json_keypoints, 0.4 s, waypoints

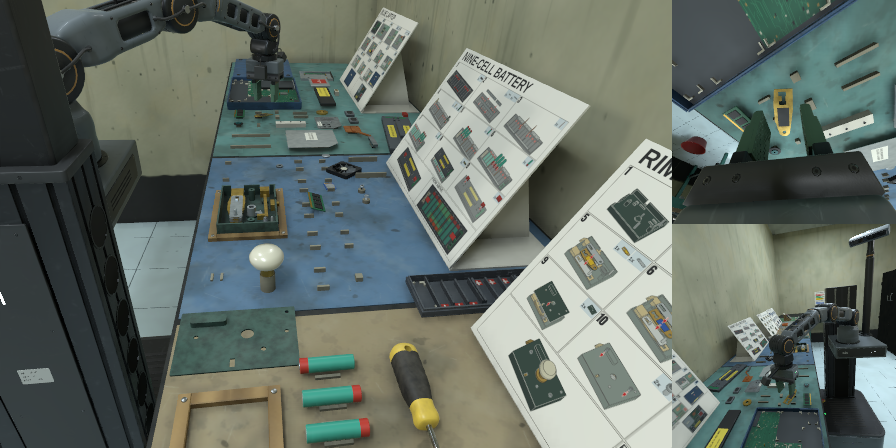R 571 -380 862, 0 0 -100, -34 -94 0, 39. Base. Camera -770 -372 1225, 85 -15 -51, -15 -99 4
{"arm": {"points": [571.5, -380.0, 981.6, 581.4, -352.1, 861.6, 561.5, -407.8, 861.6]}, "base": [0.0, 0.0, 0.000]}

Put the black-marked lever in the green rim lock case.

{"arm": {"points": [554.0, -369.6, 936.8, 583.0, -352.9, 818.2, 557.7, -403.0, 818.2]}, "base": [0.2, 0.0, 0.000]}
